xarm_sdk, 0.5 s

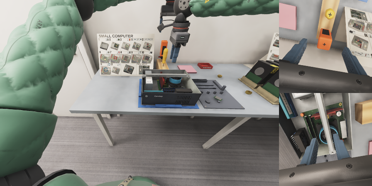R 654 -92 203, 0 0 -100, 99 11 0, 35. L 900 -62 293, 0 0 -100, -11 99 0, 80. Base. Camera 146 10 395, 74 11 -67, 15 -99 0
right.set_servo_cartesian([654.0, -91.6, 203.2, -179.8, 0.1, 96.5])
right.set_gripper_position(270)
left.set_servo_cartesian([900.1, -61.5, 292.5, -179.8, -0.2, -173.9])
left.set_gripper_position(614)
base.move(0.0, 0.0, 0.0)

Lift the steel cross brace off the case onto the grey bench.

right.set_servo_cartesian([654.5, -74.0, 121.5, -179.8, 0.1, 96.7])
right.set_gripper_position(271)
left.set_servo_cartesian([900.7, -61.5, 292.0, -179.8, -0.3, -173.9])
base.move(0.2, 0.2, 0.0)
